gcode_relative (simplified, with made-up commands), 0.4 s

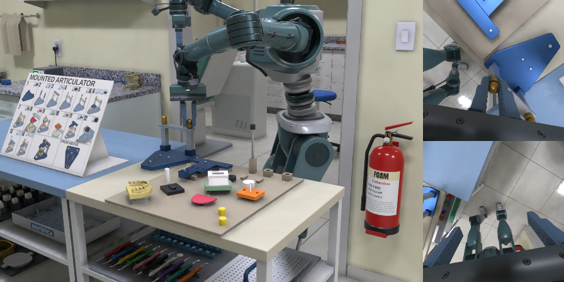R 398 -124 1191, 0 0 -100, 0 -100 0, 110. L 378 218 985, -1 0 -100, 100 -8 -1, 17. Base. Camera 416 1707 1332, -7 -96 -26, -100 8 -2

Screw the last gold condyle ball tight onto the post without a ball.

T2 G91 G1 X0.0 Y0.2 Z-3.8 A-0.2 B-0.1 C-14.8 S0.0
